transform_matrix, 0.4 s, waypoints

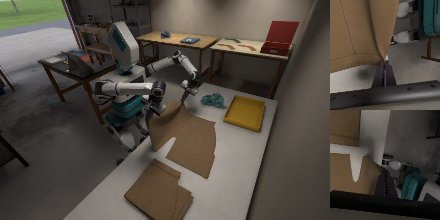R 458 -230 262, -41 1 -91, -91 -2 41, 3. L 447 206 139, -40 0 -91, -91 -2 40, 4. Base. Camera 973 -741 872, -48 63 -61, 82 57 -5
right matrix: 0.017 -0.914 -0.406 0.458 -1.000 -0.021 0.005 -0.230 -0.013 0.406 -0.914 0.262; gripper: 0.003
left matrix: 0.015 -0.915 -0.404 0.447 -1.000 -0.018 0.002 0.206 -0.009 0.403 -0.915 0.139; gripper: 0.004
base: 0.000 0.000 0.000

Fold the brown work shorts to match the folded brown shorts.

right matrix: 0.017 -0.915 -0.403 0.462 -1.000 -0.020 0.004 -0.229 -0.011 0.403 -0.915 0.264
left matrix: 0.015 -0.915 -0.403 0.447 -1.000 -0.018 0.004 0.206 -0.010 0.403 -0.915 0.139
